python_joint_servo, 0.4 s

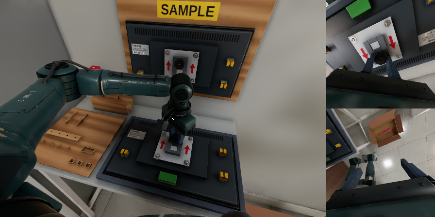R joints 106 79 -74 126 -67 113 -128, 305 -325 317, 0 0 -100, 0 -100 0, 110. L joints 80 37 -91 102 81 -86 39, 445 134 94, 0 0 -100, 46 89 0, 33. Torso joints 399. Base. Head 24 41. Camera 106 34 534, 69 31 -66, 41 -91 0
right.servo_j([1.855, 1.376, -1.298, 2.203, -1.178, 1.977, -2.226])
right.gripper.move(0.110)
left.servo_j([1.400, 0.643, -1.582, 1.789, 1.416, -1.493, 0.679])
left.gripper.move(0.033)
torso.move(0.399)
base.move(0.000, 0.000, 0.000)
head.move(0.419, 0.720)

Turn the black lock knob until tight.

right.servo_j([1.857, 1.375, -1.297, 2.202, -1.176, 1.979, -2.225])
left.servo_j([1.433, 0.647, -1.621, 1.793, 1.437, -1.461, -0.196])
left.gripper.move(0.028)
